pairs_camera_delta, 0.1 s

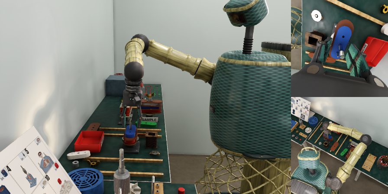R -63 115 1117, -6 96 27, -100 -6 -2, 53. Base. Camera 534, 2 -96 -27

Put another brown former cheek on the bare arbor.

position x=+0 y=-40 z=-11 rotation rx=-0.8 ry=-9.6 rz=-2.8 | base forward=+0 left=+0 turn_left=+0.0
